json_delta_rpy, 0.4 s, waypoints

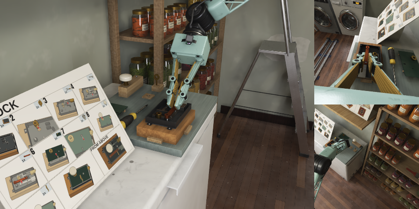R 927 531 111, 0 71 -70, 100 1 0, 13. Camera 592 1430 559, 37 -82 -43, -91 -41 0

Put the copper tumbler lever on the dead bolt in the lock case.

{"arm": {"position": {"x": -1.2, "y": 0.8, "z": -7.0}, "rotation": {"roll": 0.5, "pitch": 0.2, "yaw": -0.5}, "grip": 0.00}}
